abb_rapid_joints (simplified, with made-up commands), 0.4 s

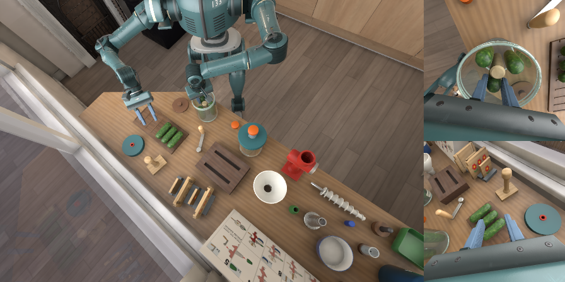R joints 56 62 -51 113 -117 63 23, 543 -243 142, 64 28 -72, 41 -91 1, 44. L joints 96 13 -97 93 -79 83 103, 411 -17 97, -9 -3 -100, 41 -91 -1, 28. Torso joints 407. Base. Camera 906 170 885, -33 -15 -93, -7 99 -14
T_ROB_R: MoveAbsJ [56.2,61.7,-50.7,113.4,-117.2,62.6,22.6], v10, fine, tool0;
T_ROB_R: g_MoveTo 43.7;
T_ROB_L: MoveAbsJ [96.1,12.9,-96.9,93.1,-79.2,83.5,103.4], v10, fine, tool0;
T_ROB_L: g_MoveTo 28.3;
Set_torso [407.4];
Set_base [0.0,0.0,0.0];

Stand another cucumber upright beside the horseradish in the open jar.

T_ROB_R: MoveAbsJ [55.5,60.2,-51.5,115.5,-124.5,65.6,32.2], v30, fine, tool0;
T_ROB_L: MoveAbsJ [95.7,13.0,-97.0,93.2,-79.4,83.1,103.6], v10, fine, tool0;
T_ROB_L: g_MoveTo 43.3;
Set_base [0.2,0.0,0.0];
